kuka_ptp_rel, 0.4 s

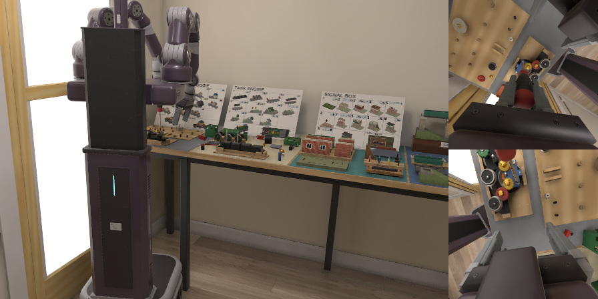R joints 4 20 60 92 78 18 -153, 367 -145 113, 9 29 -95, 96 -30 0, 94. L joints -32 29 33 86 0 33 128, 404 -28 199, -1 1 -100, -100 -10 0, 30. Torso joints 830. Base. Camera -1618 -545 507, 96 8 -26, 9 -100 3

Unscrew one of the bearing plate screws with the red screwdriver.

R: PTP_REL {A1 -0.01, A2 -0.15, A3 0.15, A4 0.01, A5 0.11, A6 -0.01, A7 -0.10}
L: PTP_REL {A1 -0.22, A2 -0.77, A3 -0.47, A4 0.31, A5 -0.12, A6 1.04, A7 28.24}
L: GRIP(20.6)
